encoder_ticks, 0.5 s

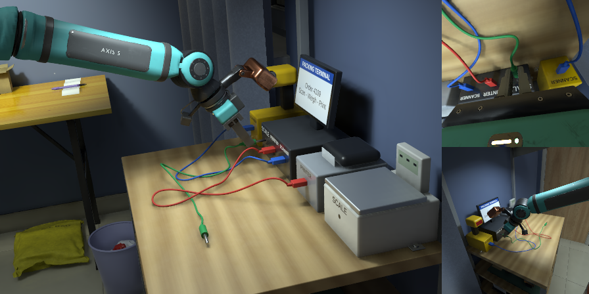R joints -10 10 100 -10 39 18, 848 121 873, 52 -1 -85, 3 100 0, 13. Camera 500 -1044 1338, 22 90 -37, 96 -27 -9
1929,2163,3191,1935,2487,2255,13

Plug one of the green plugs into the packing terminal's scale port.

1936,2195,3149,1942,2495,2243,0
